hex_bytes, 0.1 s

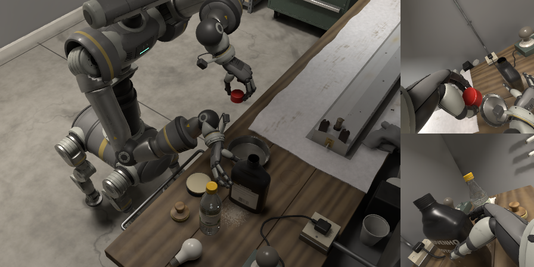R 122 984 750, 78 34 -52, -56 0 -83, 76, tips 13 -3 105, 18 84 106, 3 86 105, -10 84 102, -23 83 88. L 117 786 887, 0 100 0, -94 0 35, 33, tips 13 -16 104, 20 -62 105, 6 -62 105, -8 -36 47, -18 -35 43. Camera 1106, 1 73 68, 100 -1 0

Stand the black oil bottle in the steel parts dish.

82380385E8008008001508018108078008008008028128018007F0800800800800800800800800800800C46800800800800800800800800800800800800800800800
